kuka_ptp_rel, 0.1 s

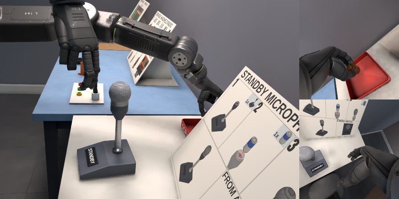R joints 156 24 -128 114 131 -81 123, 390 -93 273, -18 31 -93, 47 -81 -36, 69, tips 13 -2 104, 20 80 105, 5 80 106, -9 34 55, -18 33 50. L joints 97 8 -119 38 97 -46 35, 748 115 81, 0 0 -100, -100 1 0, 17, tips 13 -24 104, 21 -54 105, 5 -54 105, -8 -36 47, -18 -35 43. Torso joints 621. Base. Camera 427 -625 448, 17 90 -40, 98 -15 8

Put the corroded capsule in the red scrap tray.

R: GRIP(69.4)
L: PTP_REL {A1 -0.86, A2 -0.16, A3 -0.21, A4 -0.20, A5 -0.40, A6 0.76, A7 0.39}
L: GRIP(1.8)
